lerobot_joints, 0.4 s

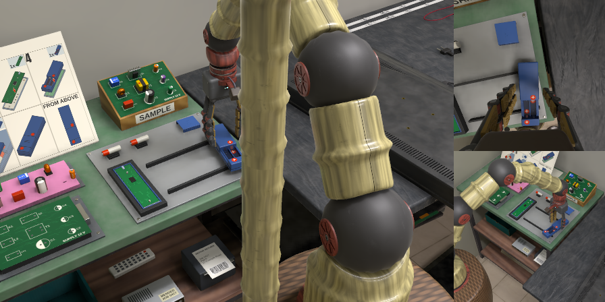R joints 2 35 24 77 0 43 -5, 695 -22 57, 0 0 -100, 4 -100 0, 64. Torso joints 302. Base. Camera -466 390 965, 74 -27 -62, -35 -94 -2
{"j1.pos": 2.0, "j2.pos": 35.2, "j3.pos": 23.9, "j4.pos": 77.3, "j5.pos": 0.2, "j6.pos": 43.1, "j7.pos": -4.5, "grip.pos": 48, "t1.pos": 302.0, "forward.pos": 0.0, "left.pos": 0.0, "turn_left.pos": 0.0}

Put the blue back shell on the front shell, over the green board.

{"j1.pos": 2.0, "j2.pos": 36.1, "j3.pos": 24.3, "j4.pos": 77.0, "j5.pos": 0.2, "j6.pos": 42.2, "j7.pos": -4.5, "grip.pos": 34, "t1.pos": 302.0, "forward.pos": 0.0, "left.pos": 0.0, "turn_left.pos": 0.0}
